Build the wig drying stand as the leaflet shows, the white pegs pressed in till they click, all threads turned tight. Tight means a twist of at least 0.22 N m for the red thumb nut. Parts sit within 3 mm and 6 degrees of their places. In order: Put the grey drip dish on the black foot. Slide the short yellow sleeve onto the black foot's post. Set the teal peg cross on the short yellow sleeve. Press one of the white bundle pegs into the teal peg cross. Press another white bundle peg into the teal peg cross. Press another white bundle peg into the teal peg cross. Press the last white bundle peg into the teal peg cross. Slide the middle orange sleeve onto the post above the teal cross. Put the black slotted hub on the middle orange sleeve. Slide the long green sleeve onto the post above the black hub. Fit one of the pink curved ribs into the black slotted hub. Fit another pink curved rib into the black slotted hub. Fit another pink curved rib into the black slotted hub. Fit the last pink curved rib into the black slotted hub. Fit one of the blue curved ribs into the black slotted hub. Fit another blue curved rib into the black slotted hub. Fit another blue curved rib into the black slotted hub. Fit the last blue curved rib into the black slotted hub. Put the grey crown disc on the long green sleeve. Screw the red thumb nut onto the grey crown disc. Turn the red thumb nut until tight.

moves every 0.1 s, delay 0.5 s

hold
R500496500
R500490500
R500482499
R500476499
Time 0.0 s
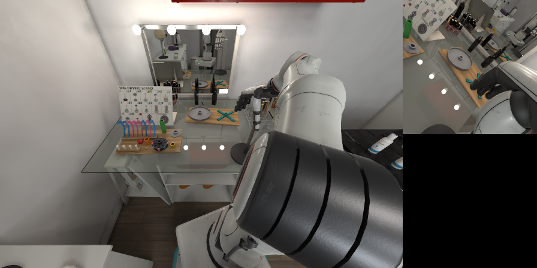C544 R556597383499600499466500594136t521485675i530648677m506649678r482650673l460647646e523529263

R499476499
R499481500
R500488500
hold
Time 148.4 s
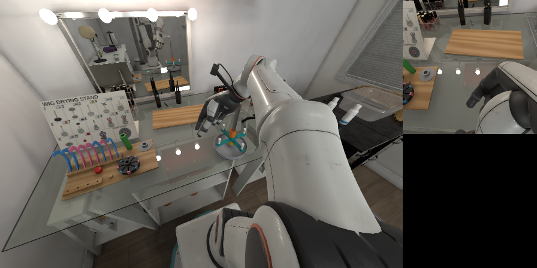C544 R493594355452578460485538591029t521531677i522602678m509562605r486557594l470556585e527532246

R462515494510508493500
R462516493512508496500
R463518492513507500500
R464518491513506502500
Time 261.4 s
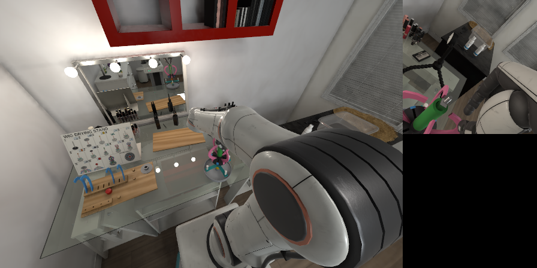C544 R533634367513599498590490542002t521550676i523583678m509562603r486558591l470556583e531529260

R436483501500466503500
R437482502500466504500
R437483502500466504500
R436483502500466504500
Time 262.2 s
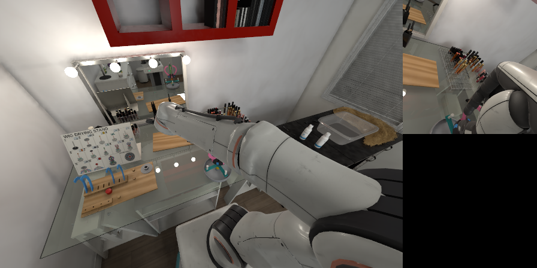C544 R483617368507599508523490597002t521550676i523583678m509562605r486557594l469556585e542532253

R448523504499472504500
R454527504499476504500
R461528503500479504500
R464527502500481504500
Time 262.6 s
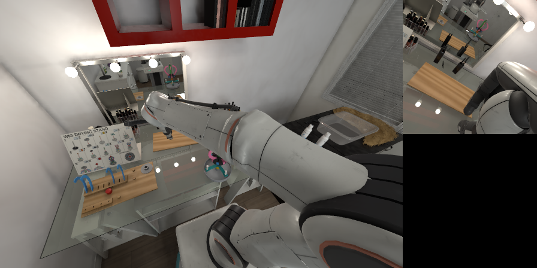C544 R455612368500600508474492596002t521550676i523583678m509562605r486557594l469556585e537530259

R466526502499482504500
R466525503498482504500
R466525503499482503500
R463528502499481502500
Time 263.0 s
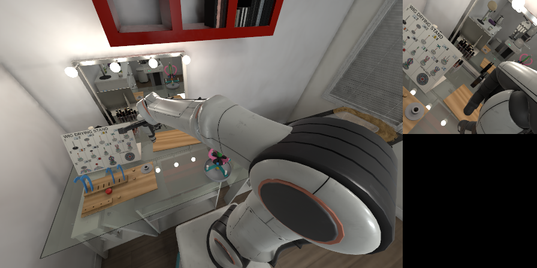C544 R433622369496600505438493578002t521550676i523583678m509562605r486557594l469556585e526529271

R460530502498480502500
R457532503498478503500
R454534503498476503500
R453535503498476502500
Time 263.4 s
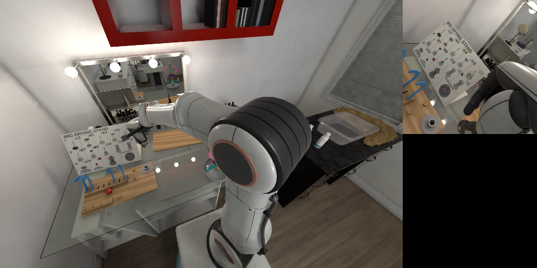C544 R417634370492600502419493558002t521550676i523583678m509562605r486557594l469556585e514531284

R455534503498477502500
R458532503499478502500
R460530502499480502500
R462528502498481502500
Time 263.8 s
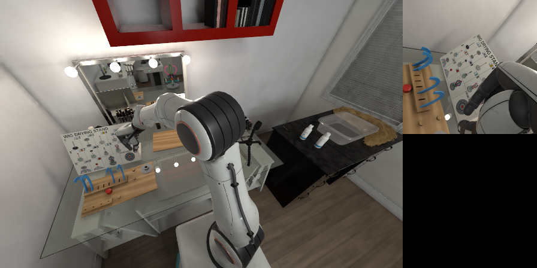C544 R399647370492600497404493529002t521550676i523583678m509562605r486557594l469556585e498540302

R470523502498485502500
R480517501499490502500
R490509500500494502500
R497503500500498501500
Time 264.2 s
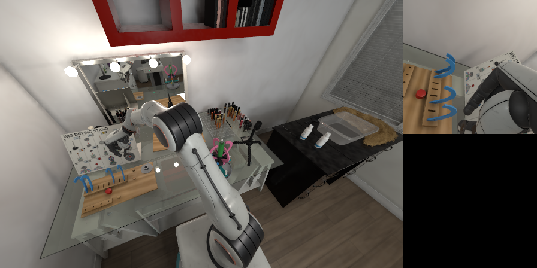C544 R379662371494600492400493493002t521550676i523583678m509562605r486557594l469556585e480560317

hold
hold
hold
hold
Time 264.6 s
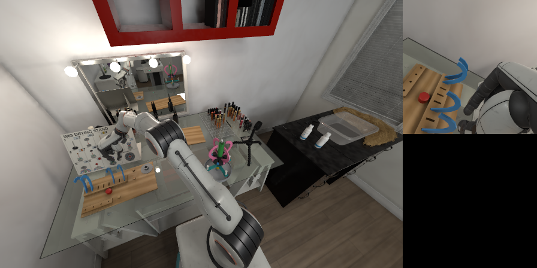C544 R367670371495599489404492473002t521550676i523583678m509562605r486557594l469556585e472576324

R502499500
hold
hold
hold
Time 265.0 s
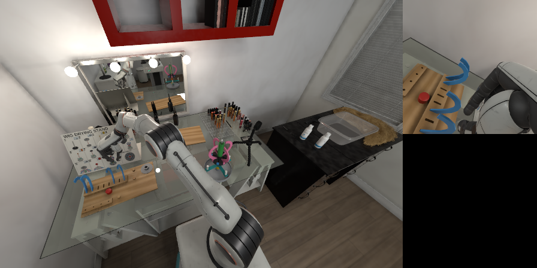C544 R367671371495599489404492472002t521550676i523583678m509562605r486557594l469556585e471576324

R503500497500500501500
R505502495
R507505493499500502500
R507508492499500502500
R507511492499500502500
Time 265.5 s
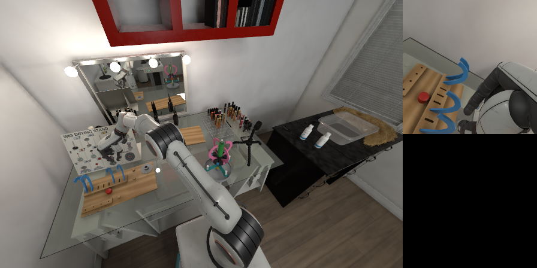C544 R367671371495599489404492472002t521550676i523583678m509562605r486557594l469556585e471576324

R505511493
R503510496500500501500
R501508497
R502505499
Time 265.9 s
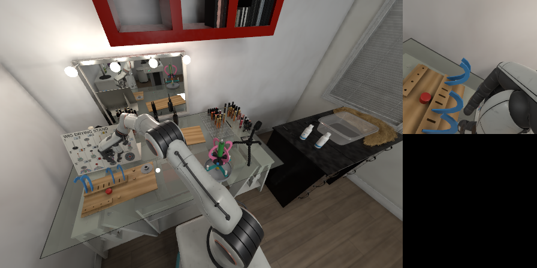C544 R368673369492599488404489473002t521550676i523583678m509562605r486557594l469556585e473574324

R502503499
hold
hold
Rt500502500i500498500
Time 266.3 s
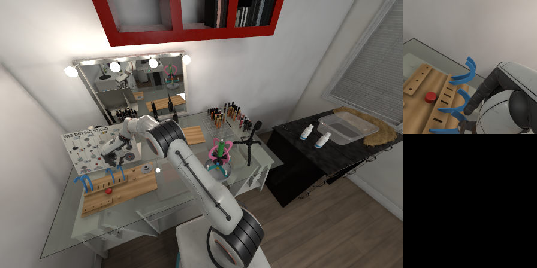C544 R370678367491599488405488473002t521550676i523583678m509562605r486557594l469556585e473574324

Rt500504500i500496500
Ri500496500
Rt500504500i501495500
Rt500503500i501495500
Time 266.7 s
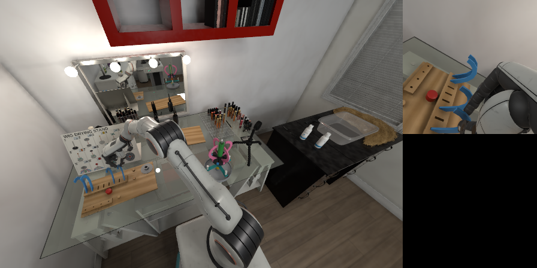C544 R370680367491599488405488473002t521550676i523583678m509562605r486557594l469556585e473574324

Rt500504500i501495500
Rt500505498i500495498r500500499l501500499
Rt501516494i502484493m500500496r500501496l501500497
Rt503527489i505474488m500499495r500500496l501501496
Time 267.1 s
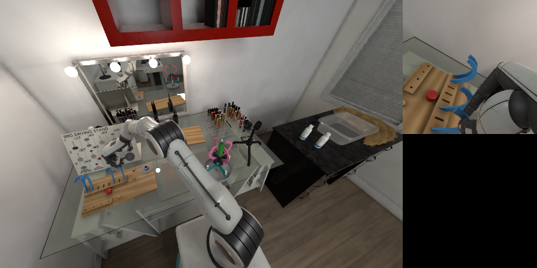C544 R370680367491599488405488473000t522553676i523579678m509562605r486557594l469556585e473574324

Rt503529488i505472487r500500496l501501496
Ri505472487m500500495r500500496l501501496
Rm500500495r500500496
Ri504471487r500501496l500501497
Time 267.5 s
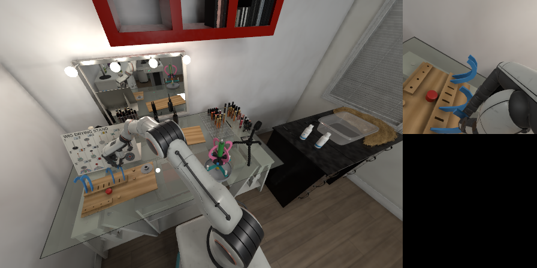C544 R370680367491599488405488473000t522555676i523576678m509562605r486557593l470556584e473574324

Rm500500496r500501496l500501497
Rm500500496r500501496l500501497
hold
R501497499i505472487m500501496r499501497l500501497
